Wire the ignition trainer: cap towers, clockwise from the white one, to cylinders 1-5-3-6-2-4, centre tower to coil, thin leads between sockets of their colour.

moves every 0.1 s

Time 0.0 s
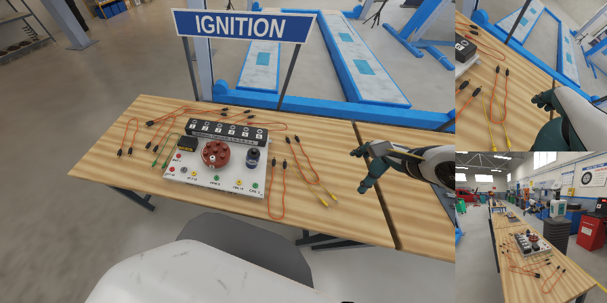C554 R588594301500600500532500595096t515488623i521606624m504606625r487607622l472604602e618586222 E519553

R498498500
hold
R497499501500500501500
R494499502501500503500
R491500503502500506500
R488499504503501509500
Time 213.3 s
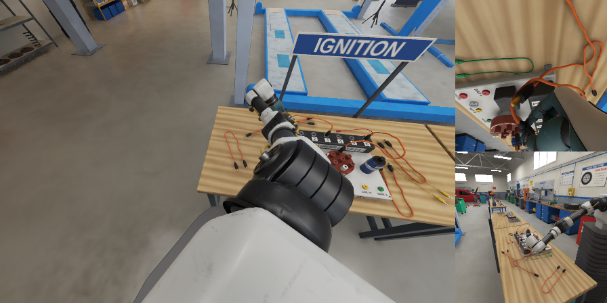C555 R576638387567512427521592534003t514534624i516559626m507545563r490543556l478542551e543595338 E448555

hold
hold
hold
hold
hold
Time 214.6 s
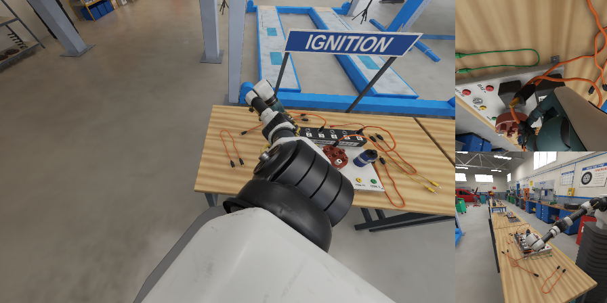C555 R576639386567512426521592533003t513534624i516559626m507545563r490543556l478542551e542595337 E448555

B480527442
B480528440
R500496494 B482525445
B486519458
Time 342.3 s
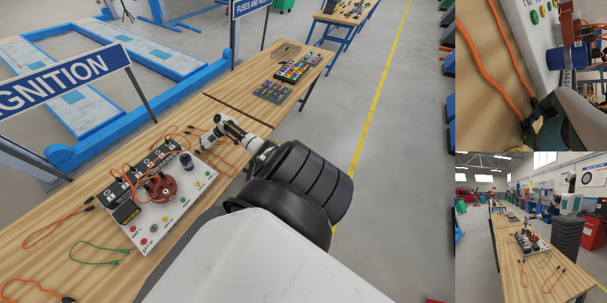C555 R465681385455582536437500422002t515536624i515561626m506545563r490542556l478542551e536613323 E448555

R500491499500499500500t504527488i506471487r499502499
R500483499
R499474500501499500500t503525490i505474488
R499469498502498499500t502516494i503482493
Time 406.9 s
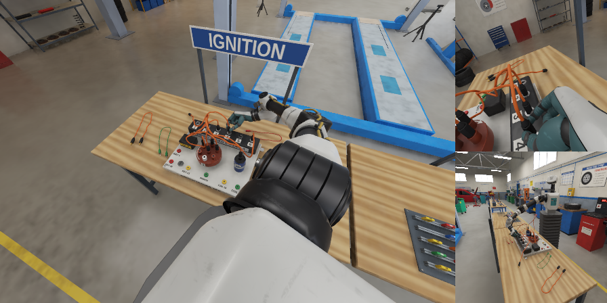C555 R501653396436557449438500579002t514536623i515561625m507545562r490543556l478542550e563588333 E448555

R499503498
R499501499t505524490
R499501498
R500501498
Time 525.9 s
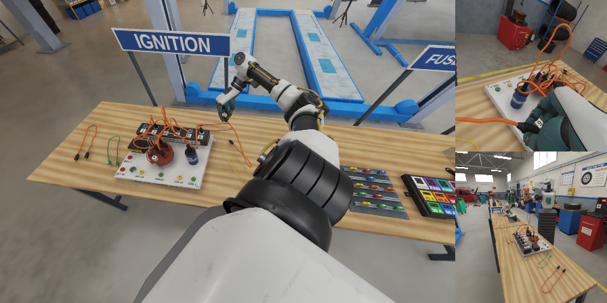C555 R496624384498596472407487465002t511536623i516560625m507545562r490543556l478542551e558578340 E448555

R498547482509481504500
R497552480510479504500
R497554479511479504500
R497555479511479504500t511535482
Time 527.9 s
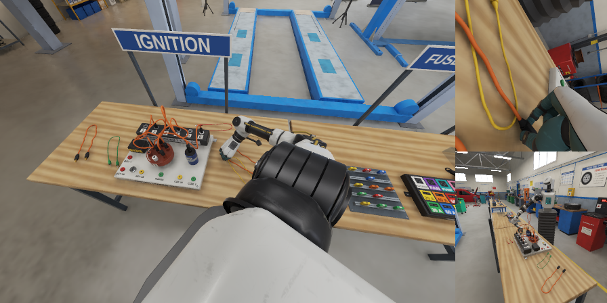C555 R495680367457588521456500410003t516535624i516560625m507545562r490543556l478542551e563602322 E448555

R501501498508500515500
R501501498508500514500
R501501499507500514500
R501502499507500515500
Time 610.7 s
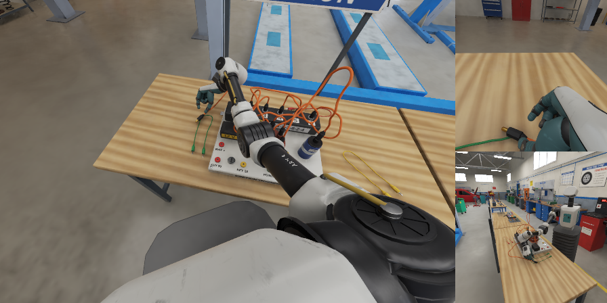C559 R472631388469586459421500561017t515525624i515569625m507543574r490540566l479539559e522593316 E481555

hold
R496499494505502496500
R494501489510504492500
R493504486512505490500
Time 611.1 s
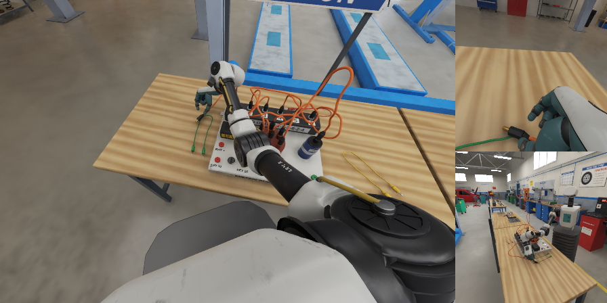C559 R471632386474591469423500564017t515525624i515569625m507543574r490540566l479539559e520598311 E481555

R494507489512505490500
R495510493509504492500
R496511496506502494500
R498510497503501497500
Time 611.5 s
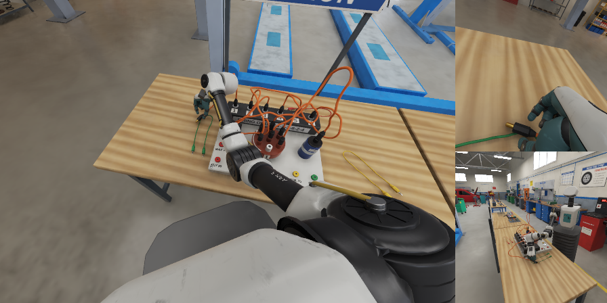C559 R470637384483597481426500568017t515525624i515569625m507543574r490540566l479539559e515606303 E481555

R498508497
R498506497
R498504498
R499502498
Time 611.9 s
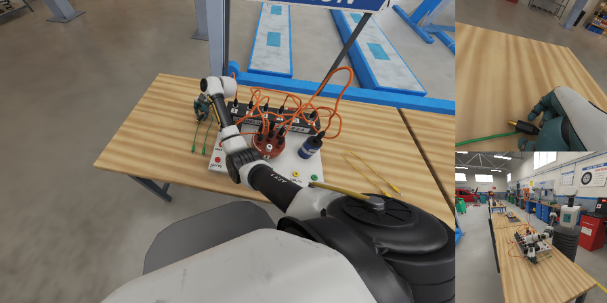C559 R469640384483597481427500568017t515525624i515569625m507543574r490540566l479539559e515607302 E481555

hold
hold
hold
Rt500504500i500496500
hold
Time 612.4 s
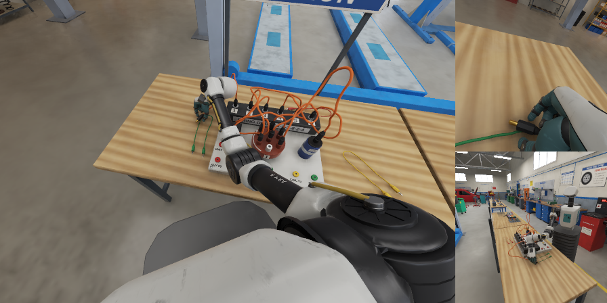C559 R469640384483597481427500568016t515525624i515569625m507543574r490540566l479539559e515607302 E481555

Rt500504500i500496500
R499498500t500504500i500496500
Rt500504500i500496500
Ri500496500
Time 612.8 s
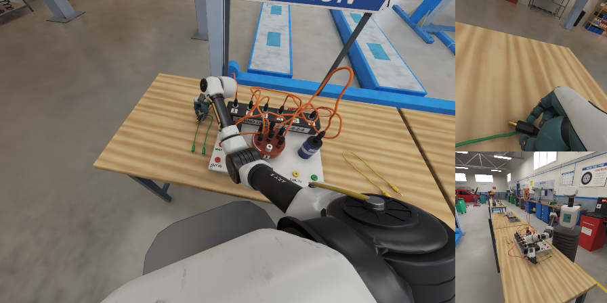C559 R469640384483597481427500568009t515530624i515564625m507543574r490540566l479539559e515606302 E481555

Rt500503500i500495500
Rt500499500i500499500
Rt501510497i502490497m500500498r500500498l500500499
Rt502520493i504481492m500500497r500500497l500500497
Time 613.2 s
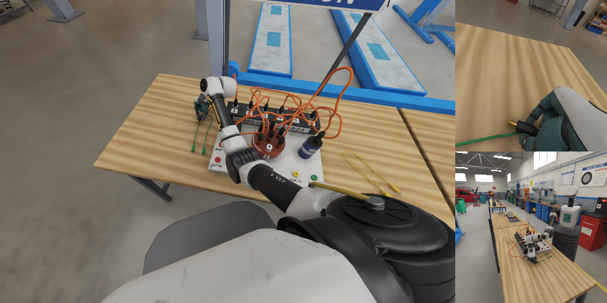C559 R469640384483597481427500568007t515531624i515562626m507543574r490540566l479539559e515607302 E481555

Rt503527489i505476489l501500497
Rt503525490m500500497r500500497
Rt503525490m500500497r500500497l501501498
Rt502517494i503484494m500500497l501500498
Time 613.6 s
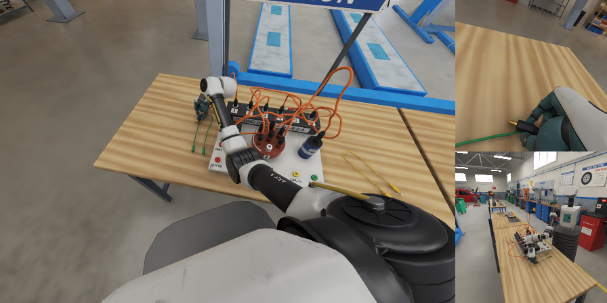C559 R469640384483597481427500568003t515534624i516559625m507544570r490540562l479539556e515607302 E481555

Rt501510497i502491497m500500497r500500497l500500498
Rm500500497r500500497l500500498
Rm500500497l500500498
Rm500500497r500501497l500501498
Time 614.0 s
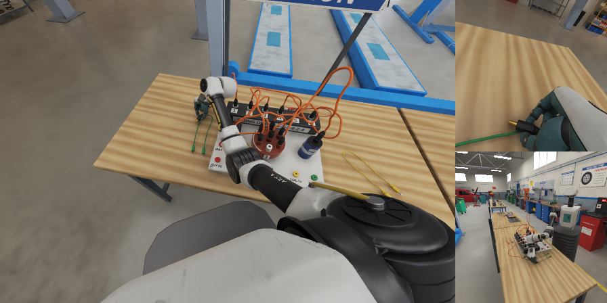C559 R469640384483597481427500568004t515533624i516560625m507544566r491540559l479540553e515607302 E481555

hold
Rm500501497l500501499
hold
Rr499501499l500501499
hold
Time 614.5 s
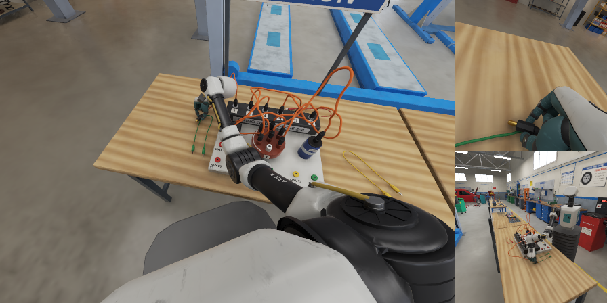C559 R469640384483597481427500568004t515533624i516560625m507545563r491541557l479541552e515607302 E481555

R500497498t502513496i502487496r499502499
R500492498t502515495i502485495
R500485499501500499500
R499479499502499499500
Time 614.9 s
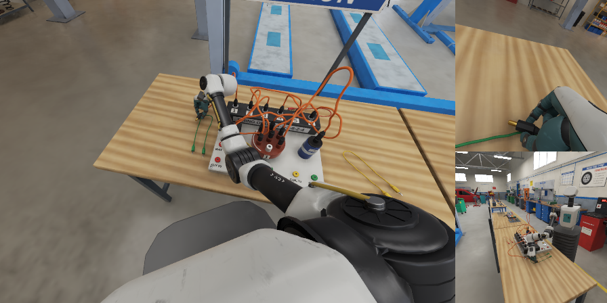C559 R469636384483597482427500568004t515534624i516560625m507545563r490543556l478542551e514606302 E481555

R500476498504498498500t502516495
R503473497510496495500
R508470495516494493500
R515466492522492490500t502517494i503482493
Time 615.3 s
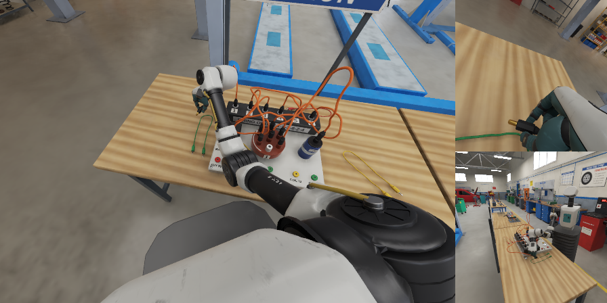C559 R472625383491600499422494562004t515534624i516560625m507545563r490543556l478542551e512607300 E481555

R522462490526490488500t502520492i503479491
R526461489528489487500t503524490i504476489
R527462490528489487500t503527488i505473487
R526463491527490487500t504530486i506470485
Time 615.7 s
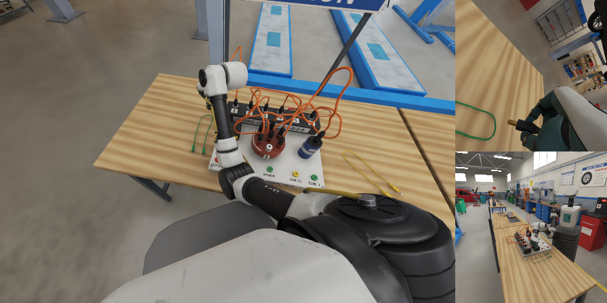C559 R484609381506592539412487545002t515535623i517560625m507545563r490543556l478542551e509612292 E481555

R523467492524491488500t504533484i505467482
R519472493520492490500
R514479494515494493500
R508488496509497496500
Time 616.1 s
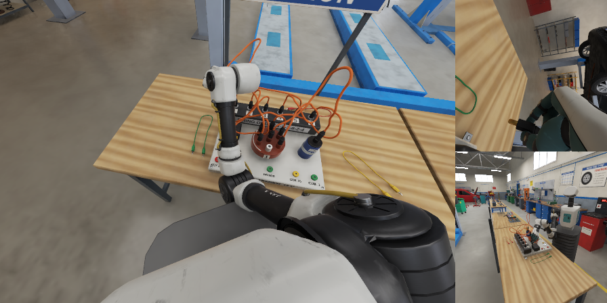C559 R492598380511577563406487532002t515535623i516560625m507545563r490543556l478542551e510615287 E481555

R502495498503499498500
hold
R499498499
hold
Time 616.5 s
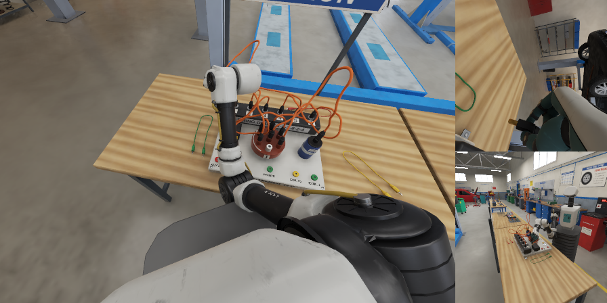C559 R492598380512576564406488532002t515535623i516560625m507545563r490543556l478542551e510615287 E481555

B496498502
B489495506
B480490511
B472486515
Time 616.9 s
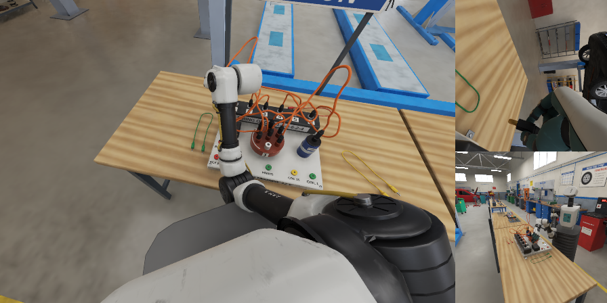C559 R493598379512576564406488532002t515535623i516560625m507545563r490543556l478542551e510615287 E481555

B465482518
B458479522
B453477525
B450475527
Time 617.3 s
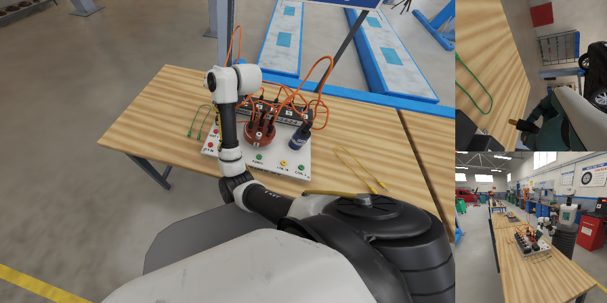C559 R492598379512576564406488532002t515535623i516560625m507545563r490543556l478542551e510616286 E481555

B447473528
B446472529
B447473529
B448474528
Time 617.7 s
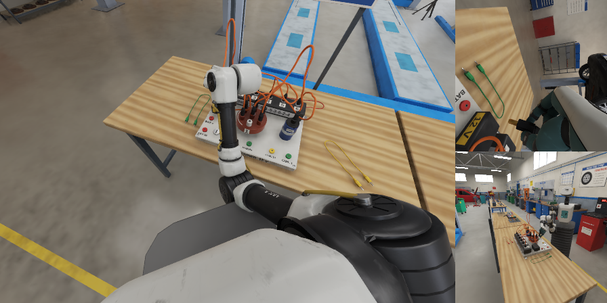C559 R492598380512576564406488532002t515535623i516560625m507545563r490543556l478542551e508615289 E481555

B452476526
B456478523
B462480520
B468484517
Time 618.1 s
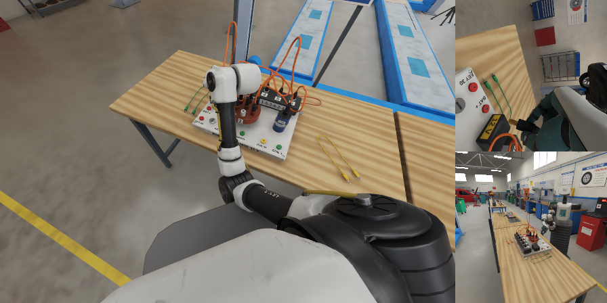C559 R492598380512576564406488532002t515535623i516560625m507545563r490543556l478542551e509615288 E481555

B476488513
B484492508
B493496504
hold
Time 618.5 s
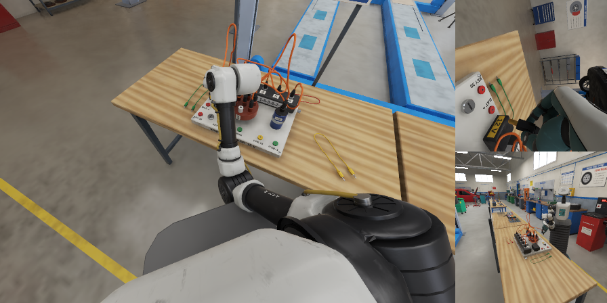C559 R491598380512576564406488532002t515535623i516560625m507545563r490543556l478542551e508615288 E481555

hold
hold
hold
hold
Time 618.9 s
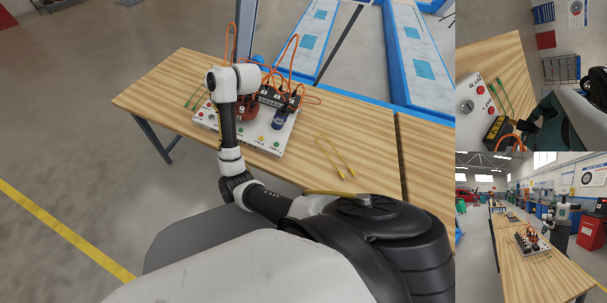C559 R492598380512576564406488532002t515535623i516560625m507545563r490543556l478542551e510615287 E481555

hold
hold
hold
R510496496503499498500
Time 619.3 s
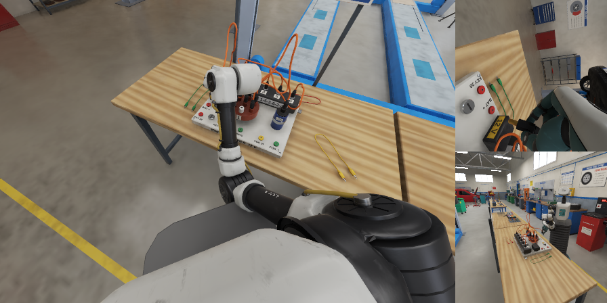C559 R492598380512576564406488531002t515535623i516560625m507545563r490543556l478542551e510615287 E481555

R522493492507497495500
R534490489510496493500
R542490487512495492500
R544494487513495491500
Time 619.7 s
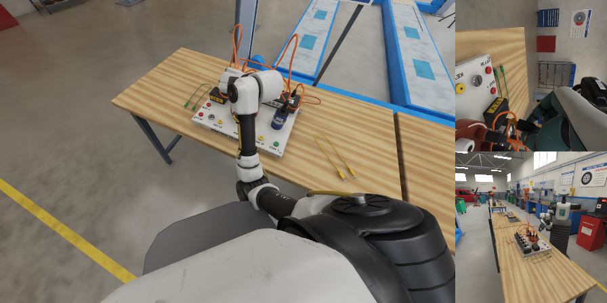C559 R506595377515565574403493525002t515535623i516560625m507545563r490543556l478542551e524621286 E481555

R539500488512495491500
R522510492510496493500
R506519496507498496500
R498521498503499498500t506532484
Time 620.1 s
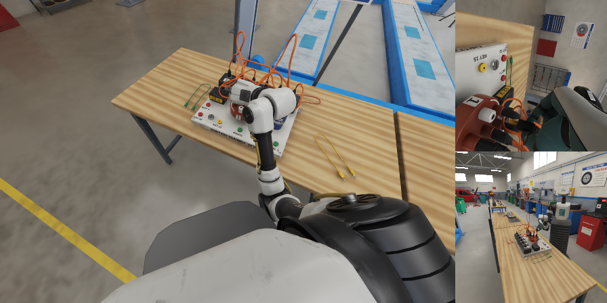C559 R516600374516552584402500519002t515535623i516560625m507545563r490543556l478542551e541627278 E481555

R498515499
R500508499
hold
R499498499501500500500
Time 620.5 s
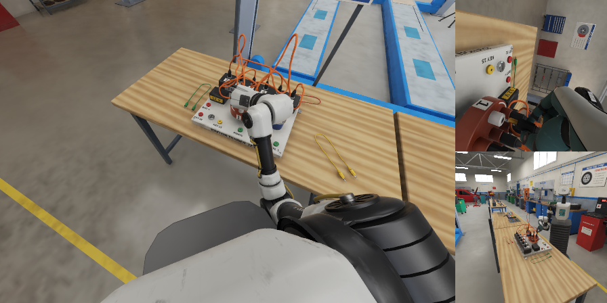C559 R516603374516552584402500519002t516535623i516560625m507545563r490543556l478542551e543628274 E481555

hold
hold
hold
hold
hold
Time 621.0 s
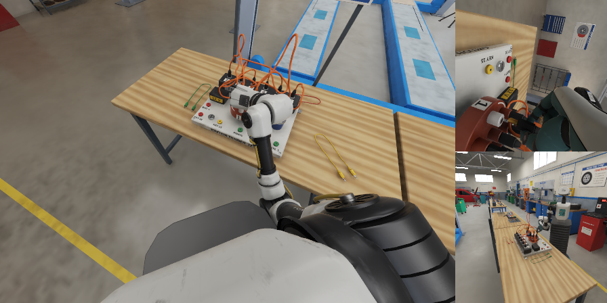C559 R516603374516551584402500519002t516535623i516560625m507545563r490543556l478542551e543628274 E481555

R501500500
R502503502
R502504503
R502503503
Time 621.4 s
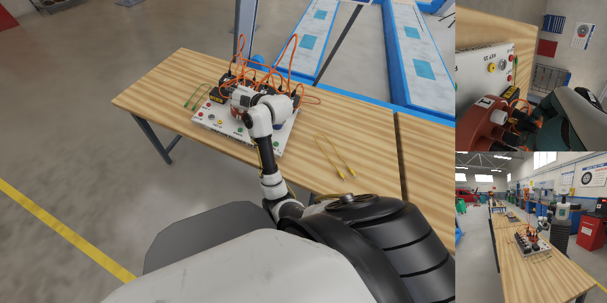C559 R517605376516551584402500519002t516535623i516560625m507545563r490543556l478542551e545628274 E481555

R501503501
R500504499
R499503498
R499502499
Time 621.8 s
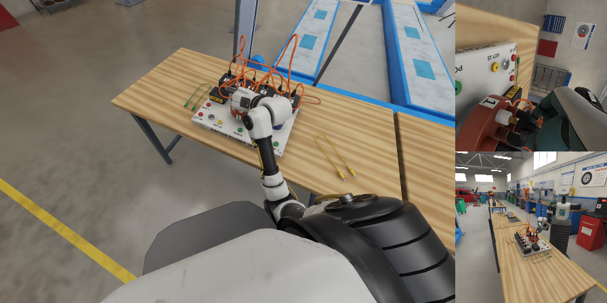C559 R517607376516551584402500519002t516535623i516560625m507545563r490543556l478542551e546628273 E481555

R499501499
R499501499
hold
hold
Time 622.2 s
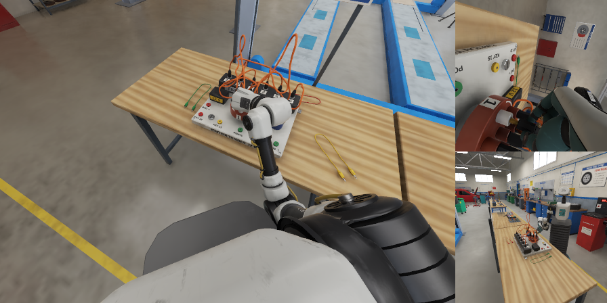C559 R517607376516551584402500519002t516535623i516560625m507545563r490543556l478542551e546629272 E481555

R499501497
R499501496
R499500495
R499500495
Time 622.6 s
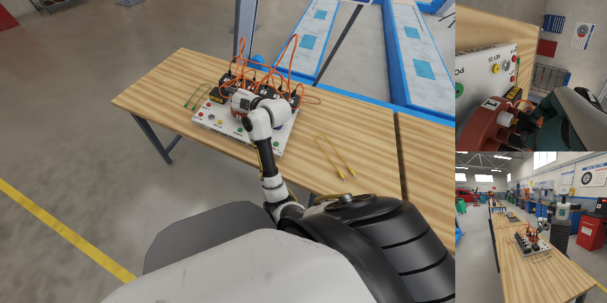C559 R517608375516551585402500519002t516535623i516560625m507545563r490543556l478542551e546629271 E481555

Rt504532485
hold
hold
R500501497t504533483i507465480
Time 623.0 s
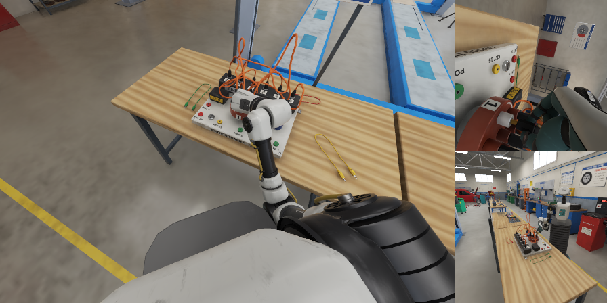C559 R517608375516551585402500519002t516535623i516560625m507545563r490543556l478542551e546629271 E481555

R500503497t504534483
R500505497i508464480
R501506497
R502508497
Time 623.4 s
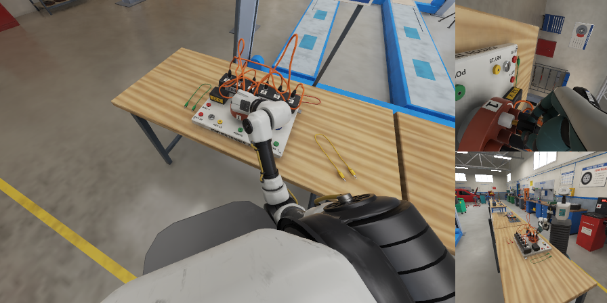C559 R517608375516550585402499519002t514536623i516561625m507545563r490543556l478542551e546629270 E481555

R502509498
R502511498
R502512498
R502509497
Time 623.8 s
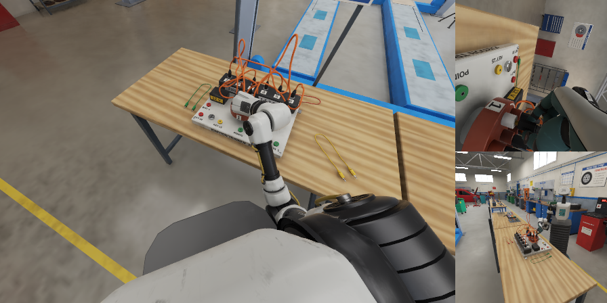C559 R518610375515550585402498519001t514537623i515561625m507545563r490543556l478542551e548630269 E481555

hold
hold
hold
R500502498t503519492i504477491
R499498499t500502500i500498500
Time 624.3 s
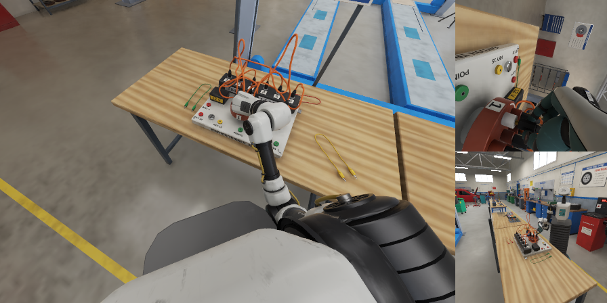C559 R518609375515550585402499519001t514537623i515562625m507545563r490543556l478542551e548629269 E481555

R499496499t500498500i500502500
R499495498t500496500i500504500
R498493498t500492500i500505499m500500502r500499502l500499501
R497490498t501491500i500505499m500500504r500499504l500499503
